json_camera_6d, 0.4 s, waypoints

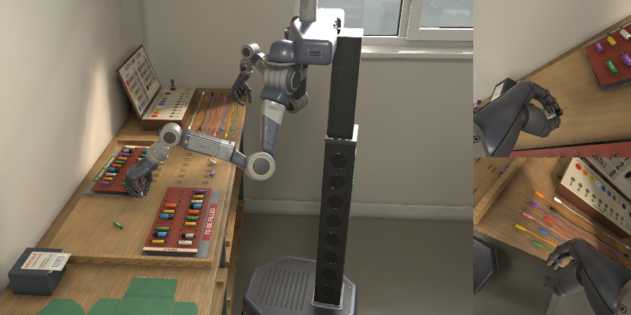R 45 -259 2386, 42 85 31, -87 29 39, 20, tips 15 30 124, 24 64 125, 6 64 125, -10 40 66, -21 39 59. L -321 117 1720, 1 89 45, 98 -9 17, 11, tips 15 -34 124, 24 -59 125, 7 -60 125, -10 -41 59, -21 -41 54. Base. Camera 965, -1 -90 -44
{"right": {"position": [0.045, -0.259, 2.386], "rotation": [-0.246, 0.432, -0.868, -0.873, 0.291, 0.392], "gripper": 0.020, "thumb": [0.015, 0.030, 0.124], "index": [0.024, 0.064, 0.125], "middle": [0.006, 0.064, 0.125], "ring": [-0.010, 0.040, 0.066], "little": [-0.021, 0.039, 0.059]}, "left": {"position": [-0.321, 0.117, 1.720], "rotation": [-0.194, -0.436, 0.879, 0.981, -0.094, 0.170], "gripper": 0.011, "thumb": [0.015, -0.034, 0.124], "index": [0.024, -0.059, 0.125], "middle": [0.007, -0.060, 0.125], "ring": [-0.010, -0.041, 0.059], "little": [-0.021, -0.041, 0.054]}, "base": [0.000, 0.000, 0.000]}

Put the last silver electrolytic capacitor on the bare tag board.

{"right": {"position": [0.044, -0.259, 2.387], "rotation": [-0.246, 0.431, -0.868, -0.873, 0.291, 0.392], "gripper": 0.020, "thumb": [0.015, 0.029, 0.124], "index": [0.024, 0.065, 0.125], "middle": [0.006, 0.065, 0.126], "ring": [-0.010, 0.040, 0.066], "little": [-0.021, 0.039, 0.059]}, "left": {"position": [-0.296, 0.113, 1.728], "rotation": [0.245, -0.438, 0.865, 0.970, 0.100, -0.224], "gripper": 0.000, "thumb": [0.016, -0.039, 0.122], "index": [0.023, -0.056, 0.124], "middle": [0.006, -0.058, 0.124], "ring": [-0.010, -0.042, 0.059], "little": [-0.021, -0.041, 0.053]}, "base": [0.000, 0.000, 0.000]}
